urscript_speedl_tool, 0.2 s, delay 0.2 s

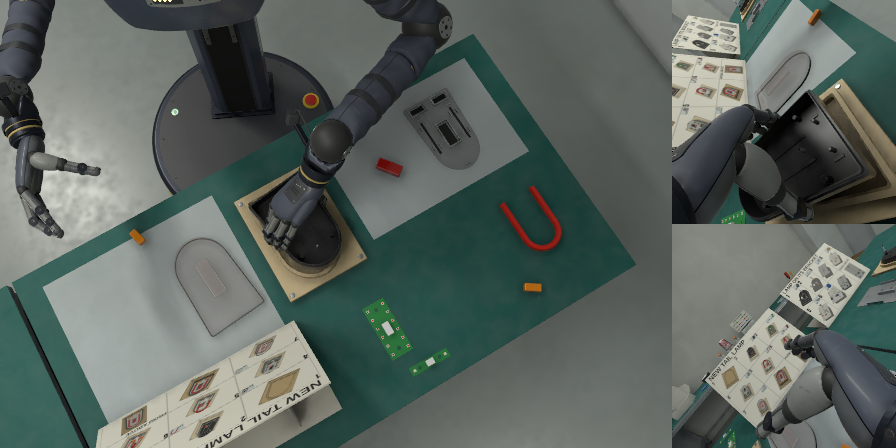R -441 1169 359, 88 14 -46, -46 -2 -89, 96, tips 15 -12 123, 21 106 124, 4 106 125, -13 107 122, -28 104 102. L -77 1363 381, 12 98 -17, 80 1 59, 96, tips 15 17 121, 21 -112 122, 4 -109 124, -13 -108 121, -28 -102 104. Base. Camera 1426, 0 97 26, 100 0 0

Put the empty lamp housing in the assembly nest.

speedl(in_tool([0.000, 0.000, 0.000, 0.00, 0.00, 0.00]), a=5) # right
rq_move(0) # right
set_thumb([0.000, 0.000, 0.000]) # right
set_index([0.000, 0.000, 0.000]) # right
set_middle([0.000, 0.000, 0.000]) # right
set_ring([0.000, 0.000, 0.000]) # right
set_little([0.000, 0.000, 0.000]) # right
speedl(in_tool([0.001, -0.003, 0.005, 0.02, -0.01, 0.09]), a=5) # left
rq_move(0) # left
set_thumb([0.000, 0.000, 0.000]) # left
set_index([0.000, 0.000, 0.000]) # left
set_middle([0.000, 0.000, 0.000]) # left
set_ring([0.000, 0.000, 0.000]) # left
set_little([0.000, 0.000, 0.000]) # left
set_base([0.000, 0.000, 0.00])
